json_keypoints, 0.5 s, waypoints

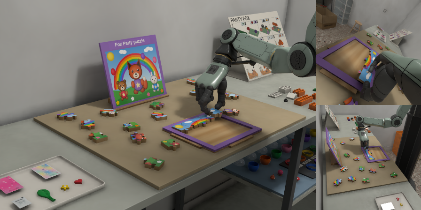R 455 -214 37, -4 4 -100, 49 87 2, 20, tips 23 28 129, 23 82 131, 8 53 76, -13 51 68. Base. Camera 302 1242 585, 21 -91 -35, -97 -25 6
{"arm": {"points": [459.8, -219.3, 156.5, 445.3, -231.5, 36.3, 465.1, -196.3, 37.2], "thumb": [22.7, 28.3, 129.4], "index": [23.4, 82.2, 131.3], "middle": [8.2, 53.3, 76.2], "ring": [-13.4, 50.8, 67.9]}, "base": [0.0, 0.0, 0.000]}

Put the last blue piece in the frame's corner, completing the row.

{"arm": {"points": [459.8, -219.3, 151.6, 449.0, -225.1, 31.5, 461.6, -202.9, 32.0], "thumb": [23.2, 39.9, 125.0], "index": [25.1, 69.9, 126.5], "middle": [8.2, 53.3, 76.1], "ring": [-13.4, 50.9, 67.8]}, "base": [-0.2, 0.0, 0.000]}
